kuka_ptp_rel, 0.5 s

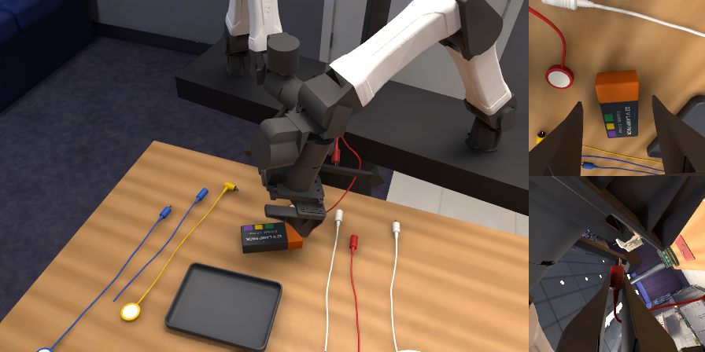R joints 47 15 145 -68 70 -54, 362 65 970, 38 92 -4, -56 20 -80, 13. L joints 33 37 81 47 84 -21, 433 54 862, 16 -23 -96, 81 58 0, 68. Camera 939 257 1506, -62 -34 -71, -48 88 -1

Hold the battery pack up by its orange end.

R: PTP_REL {A1 0.00, A2 0.00, A3 -0.01, A4 -0.26, A5 -0.09, A6 0.00}
R: GRIP(2.7)
L: PTP_REL {A1 0.10, A2 1.92, A3 -0.32, A4 -0.98, A5 -0.07, A6 -0.30}
L: GRIP(67.7)
